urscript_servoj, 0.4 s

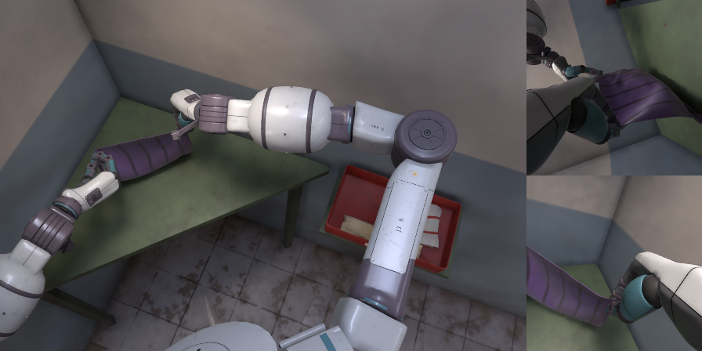R joints 126 50 -103 108 60 -52 70, 798 -131 226, 8 19 -98, 99 8 9, 0, tips 22 48 153, 25 66 155, 7 53 150. L joints 76 53 -54 120 42 -34 -47, 778 114 227, 92 -2 -38, 3 100 0, 0, tips 20 -53 153, 25 -67 155, 5 -59 154. Torso joints 452. Base. Camera 111 -87 1286, 40 -16 -90, -38 -92 0
servoj([2.1943, 0.8664, -1.8025, 1.8849, 1.0449, -0.9091, 1.2231]) # right
rq_move(255) # right
set_thumb([0.022, 0.048, 0.153]) # right
set_index([0.025, 0.066, 0.155]) # right
set_middle([0.007, 0.053, 0.150]) # right
servoj([1.3195, 0.9325, -0.9470, 2.0859, 0.7400, -0.5902, -0.8222]) # left
rq_move(255) # left
set_thumb([0.020, -0.053, 0.153]) # left
set_index([0.025, -0.067, 0.155]) # left
set_middle([0.005, -0.059, 0.154]) # left
set_torso([0.452])
set_base([0.000, 0.000, 0.0000])

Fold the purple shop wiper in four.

servoj([2.1583, 0.9166, -1.7935, 1.9773, 0.9584, -0.9064, 1.2904]) # right
rq_move(254) # right
set_thumb([0.025, 0.076, 0.141]) # right
set_index([0.029, 0.044, 0.146]) # right
set_middle([0.007, 0.053, 0.149]) # right
servoj([1.2608, 0.9591, -0.9293, 2.1507, 0.6905, -0.6051, -0.7724]) # left
set_thumb([0.024, -0.080, 0.141]) # left
set_index([0.028, -0.045, 0.146]) # left
set_middle([0.007, -0.051, 0.149]) # left
set_base([0.000, 0.000, -0.0001])
